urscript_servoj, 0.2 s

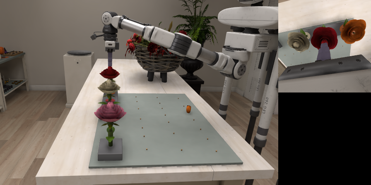R joints -11 110 87 53 -104 -103 -35, 851 -194 1147, 1 -1 -100, -16 -99 1, 0. Torso joints 671. Base. Camera 1036 895 1381, -29 -90 -33, -96 29 4
servoj([-0.1848, 1.9130, 1.5190, 0.9248, -1.8172, -1.8013, -0.6163])
rq_move(255)
set_torso([0.671])
set_base([0.000, 0.000, 0.0000])

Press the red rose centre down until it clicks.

servoj([-0.1821, 1.8909, 1.5286, 0.9281, -1.8099, -1.7905, -0.6178])
rq_move(254)
set_torso([0.670])
set_base([0.000, 0.000, -0.0001])
